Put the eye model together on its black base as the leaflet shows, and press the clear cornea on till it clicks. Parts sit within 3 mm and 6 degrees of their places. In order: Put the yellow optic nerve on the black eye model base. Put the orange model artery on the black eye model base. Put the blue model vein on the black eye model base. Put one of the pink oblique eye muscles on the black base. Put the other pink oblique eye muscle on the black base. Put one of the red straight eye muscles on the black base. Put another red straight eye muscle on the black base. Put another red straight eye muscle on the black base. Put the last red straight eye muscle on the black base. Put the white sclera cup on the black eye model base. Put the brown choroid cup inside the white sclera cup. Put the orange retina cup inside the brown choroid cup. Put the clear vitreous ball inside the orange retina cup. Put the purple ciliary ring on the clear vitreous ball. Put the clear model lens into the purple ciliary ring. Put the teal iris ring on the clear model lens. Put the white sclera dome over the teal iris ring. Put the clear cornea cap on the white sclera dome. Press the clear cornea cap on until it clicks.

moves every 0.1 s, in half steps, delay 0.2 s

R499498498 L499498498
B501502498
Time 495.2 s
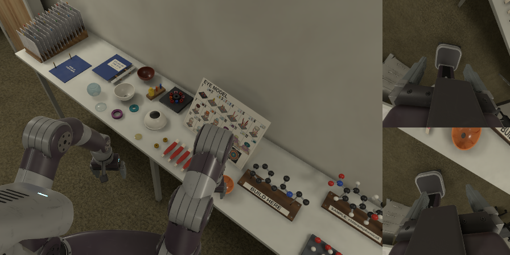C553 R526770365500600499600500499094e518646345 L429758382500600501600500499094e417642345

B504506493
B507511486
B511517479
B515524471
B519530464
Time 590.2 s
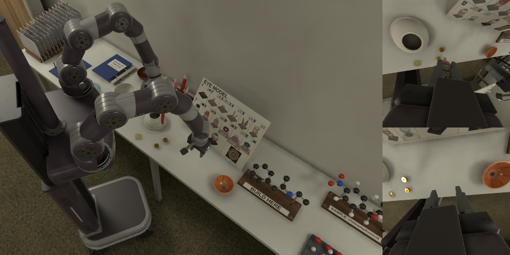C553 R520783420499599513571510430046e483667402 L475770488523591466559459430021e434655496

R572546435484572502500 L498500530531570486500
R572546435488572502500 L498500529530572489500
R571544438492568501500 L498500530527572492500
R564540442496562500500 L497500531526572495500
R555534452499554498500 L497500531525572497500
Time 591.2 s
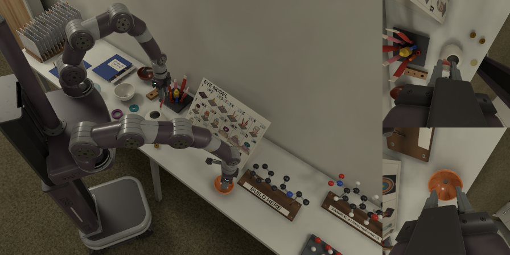C553 R548801395500600500483500401046e496698390 L475771504507599491435498424021e436655495

L498508530513578506500
L498510530508576504500
L498510530505576502500
L498510529503576501500
L500508528502578499500
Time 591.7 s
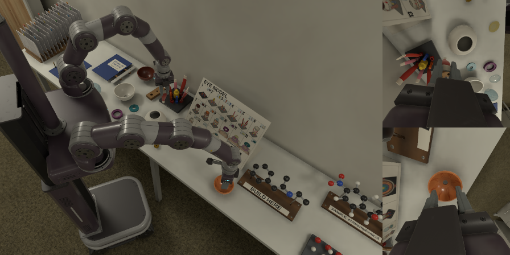C553 R548801395499600500483500401046e496698390 L475774512500600499401500484021e439659497

L500510528499578498500
L501512527499574498500
L500514523499564498500
L500514517500552500500
L498514511500534500500
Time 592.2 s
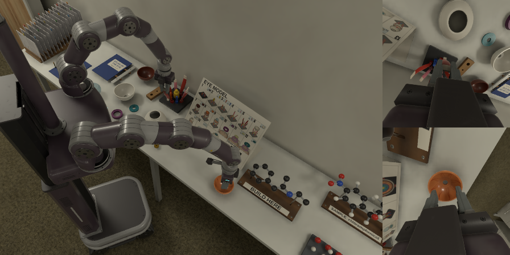C553 R548801395500600500483500401046e496698390 L476778520500600500413500549021e440663501

L498510507500518500500
hold
L497500499500502500500
L497500499
hold
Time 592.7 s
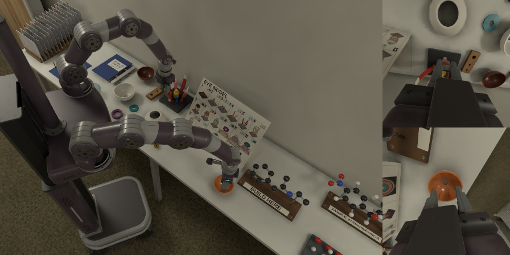C553 R548801395500600500483500401046e496698390 L476780521499600500422500563021e441666503

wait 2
R496498501 L498496501
R497498503
hold
R498496501
hold
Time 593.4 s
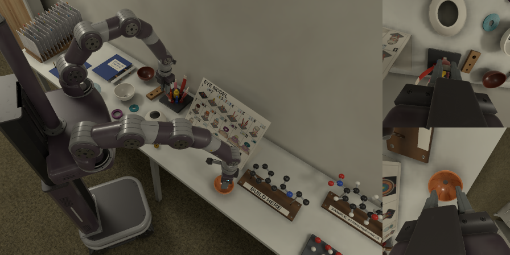C553 R548801396500600500483500401046e496698391 L476780521499600500422500563021e441666503

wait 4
L505502507501494497500
L512504510501490497500
L517504513500486500500
L515506512500488500500
L509510507500492500500
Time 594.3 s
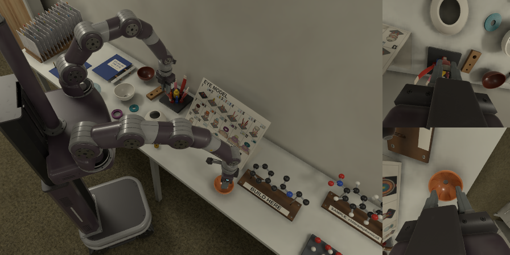C553 R548801396500600500483500401046e496698390 L478781523500600500420500559021e442668504

L500514500
L499512496
L497510497
hold
L498508501
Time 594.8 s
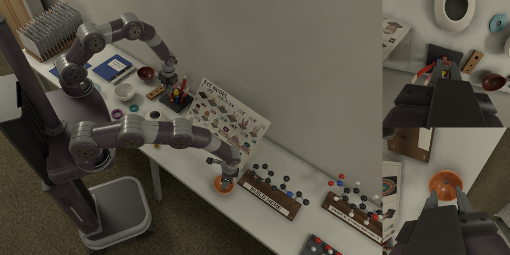C553 R548801395500600500483500401046e496698390 L480783524499600500417499555021e443670504

hold
hold
L498502501
L496496501
L490488497499506498500
L484480491499512498500
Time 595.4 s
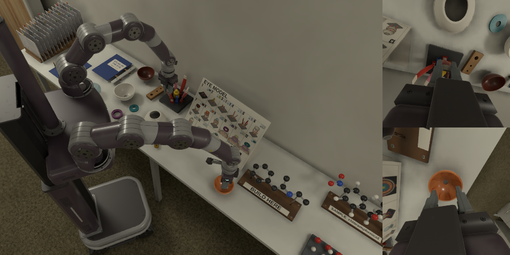C553 R548801395499600500483500401046e496698391 L480783523499600500417500555021e443670504

L481480488500514500500
L479486489500512500500
L486494492
L495496498500502500500
hold
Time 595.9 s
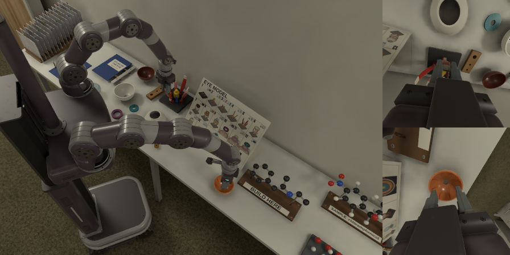C553 R548801395500600500483500401046e496698390 L476780521500600500422500563021e440665503

hold
hold
hold
hold
L506502504500496500500
L512506510500490500500
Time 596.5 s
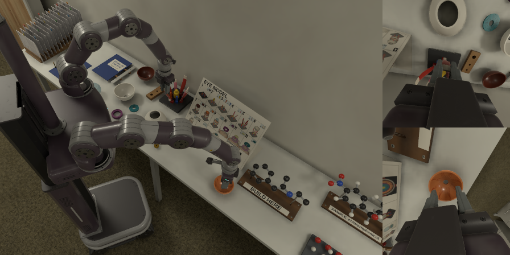C553 R548801396500600500483500401046e496698390 L476780521500600500422500563021e440665503

L516506513500488500500
L515506512500488500500
L510508505
L501514497
L497512497
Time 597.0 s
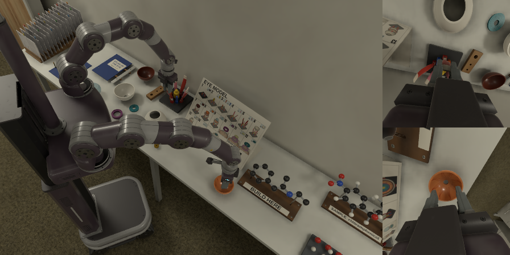C553 R548801396500600500483500401046e496698390 L480782524499600499417500556021e442669504

L497510497
L497508499
hold
hold
L499506503
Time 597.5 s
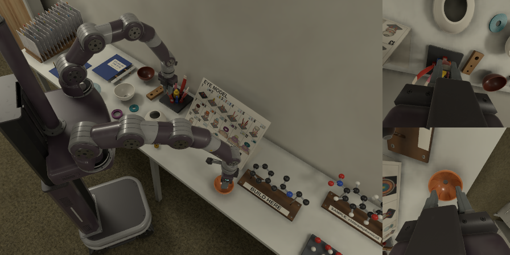C553 R548801395500600500483500401046e496698391 L479784523499600500417500556021e443671504

L499508503
L499508503
hold
hold
L498498501
L498492501
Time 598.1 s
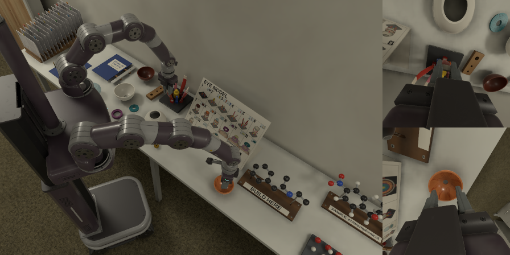C553 R548801395500600500483500401046e496698391 L479785523499600500418500557021e443671504

L492482496501504497500
L484474491501508497500
L479478489500512500500
L481484490499512503500
L487492494
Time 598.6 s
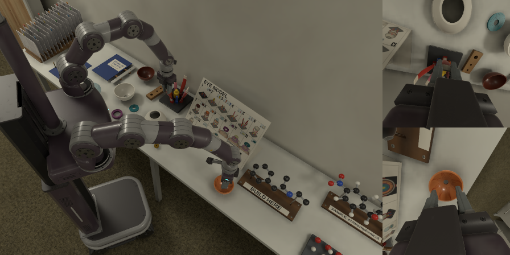C553 R548801395499600500483500401046e496698390 L477781522501600500420500561021e441667503

L495496498500502500500
hold
hold
hold
hold
hold
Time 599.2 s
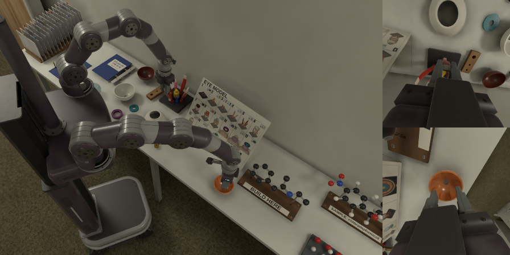C553 R548801396500600500483500401046e496698390 L476780521500600500422500563021e440665503

L503502503498496501500
L511504507498490501500
L514506510496484501500
L516506509496484501500
L514504510496484501500
L511506507499486503500
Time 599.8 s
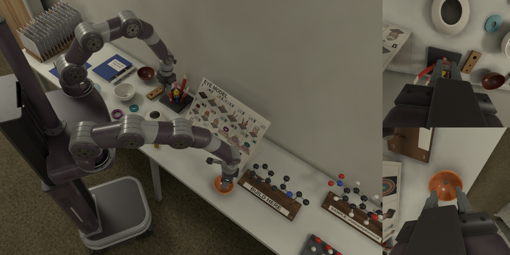C553 R548801396500600500483500401046e496698390 L478781523499600498418500557021e442669504

L505510502
L502512499500498500500
R497498499 L497514497
L497516497
hold
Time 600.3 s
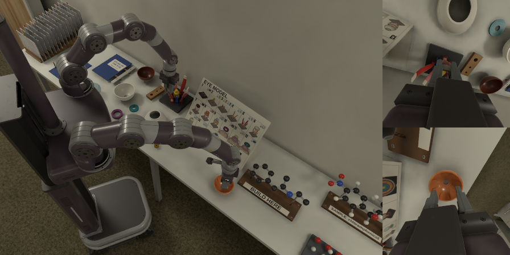C553 R548801395500600500483500401046e496698390 L481783524497600497413499550021e444672505

hold
hold
hold
L499510503
L499506503
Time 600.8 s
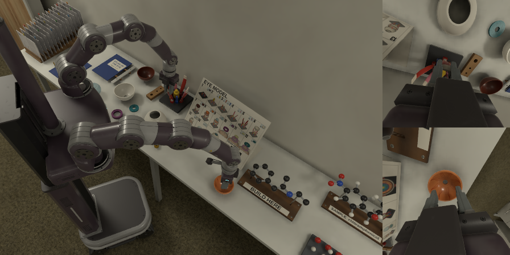C553 R548801395500600500483500401046e496698390 L480783523497600496414499550021e444672505

L496498501501502497500
L492492501501506497500
L483484495503514497500
L477480489505520496500
L476484487503520497500
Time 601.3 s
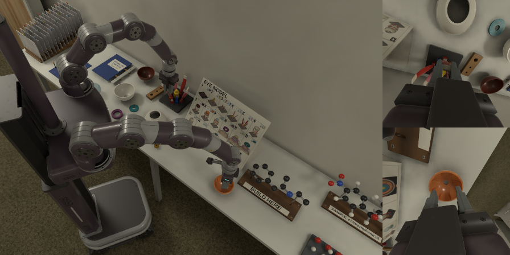C553 R548801396499600500483500401046e496698390 L479782523498600497416500554021e442669504

L482490492504514499500
L490496497502508499500
hold
hold
hold
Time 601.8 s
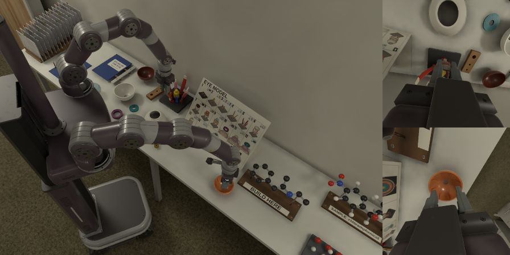C553 R548801395499600500483500401046e496698390 L476780521500600500423500563021e440665503

hold
hold
L497498499
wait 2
L504500505498498501500
L512502510497496503500
L516504513495496504500
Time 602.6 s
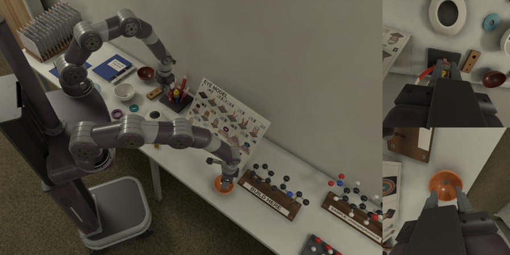C553 R548801395500600500483500401046e496698390 L476780522500600500422500563021e441666503

L515504512495496504500
L507508506
L501512502
L497512499
L497510499
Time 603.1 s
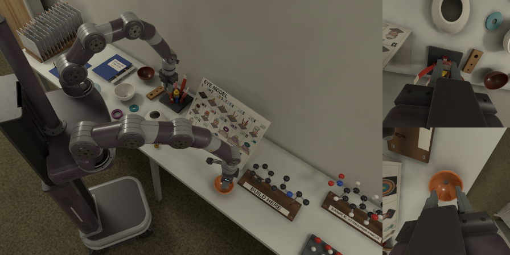C553 R548801395500600500483500401046e496698390 L479783524497600497421500561021e443670505

hold
L497502499
hold
hold
L498502501
L498506501
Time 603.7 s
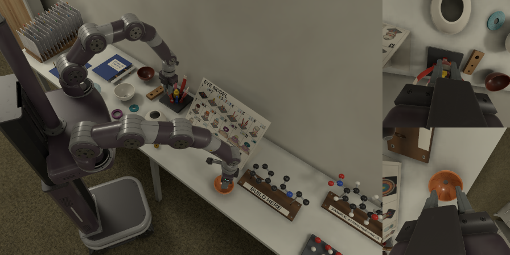C553 R548801395499600500483500401046e496698390 L479784524497600497421500561021e443672505

L498510501
L500510500500500500511
hold
hold
hold
